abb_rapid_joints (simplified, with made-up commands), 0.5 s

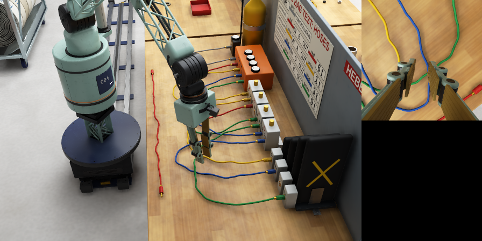R joints 24 50 73 3 49 -13, 942 -395 895, 14 -3 -99, -22 -98 -1, 28. Torso joints 34. Base. Camera 1419 -1261 1895, -41 64 -65, 86 51 -4
MoveAbsJ [24.1,49.9,72.7,2.6,49.3,-13.1], v10, fine, tool0;
g_MoveTo 28.4;
Set_torso [33.5];
Set_base [0.0,0.0,0.0];

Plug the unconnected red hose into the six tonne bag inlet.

MoveAbsJ [29.2,49.9,73.7,-1.0,48.3,5.4], v300, fine, tool0;
Set_base [0.1,0.0,0.0];
